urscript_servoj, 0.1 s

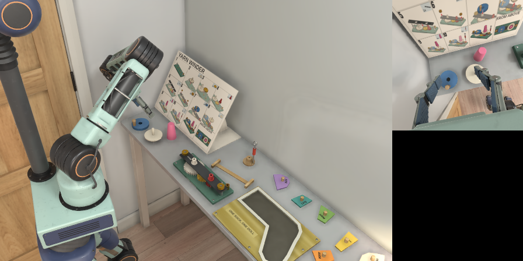R joints -26 56 56 102 93 -60 109, 357 485 129, 43 12 -90, 26 -97 0, 96. Torso joints 383. Base. Camera 23 -921 1176, 29 72 -63, 93 -38 0
servoj([-0.4477, 0.9706, 0.9781, 1.7878, 1.6174, -1.0418, 1.8942])
rq_move(78)
set_torso([0.383])
set_base([0.000, 0.000, 0.0000])

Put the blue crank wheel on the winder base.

servoj([-0.4994, 1.0262, 0.9412, 1.7749, 1.4781, -0.9511, 1.8211])
set_base([0.000, 0.000, -0.0001])
